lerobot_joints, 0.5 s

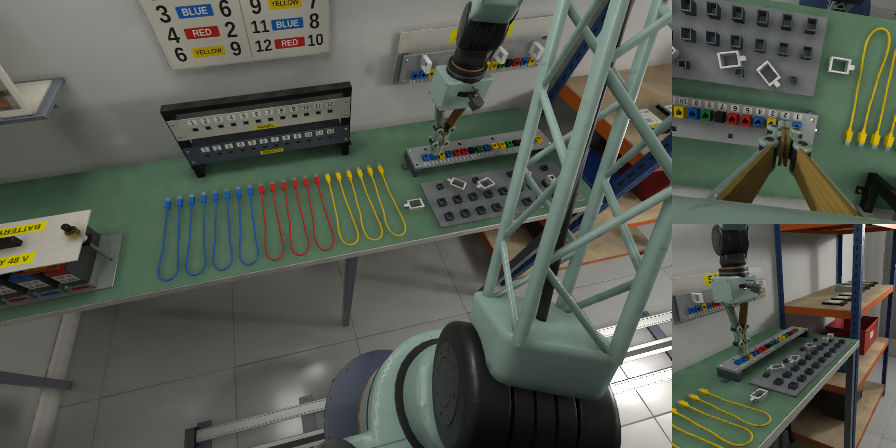R joints 22 38 115 1 26 157, 667 -258 934, 0 1 -100, 0 100 1, 0. Torso joints 163. Base. Camera 49 195 1579, 53 -12 -84, -22 -98 0
{"j1.pos": 22.2, "j2.pos": 38.2, "j3.pos": 115.3, "j4.pos": 0.8, "j5.pos": 26.4, "j6.pos": 157.1, "grip.pos": 0, "t1.pos": 162.9, "forward.pos": 0.0, "left.pos": 0.0, "turn_left.pos": 0.0}

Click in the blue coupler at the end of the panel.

{"j1.pos": 20.2, "j2.pos": 38.6, "j3.pos": 116.8, "j4.pos": 0.1, "j5.pos": 24.6, "j6.pos": 159.7, "grip.pos": 0, "t1.pos": 162.9, "forward.pos": 0.0, "left.pos": -0.1, "turn_left.pos": 0.0}
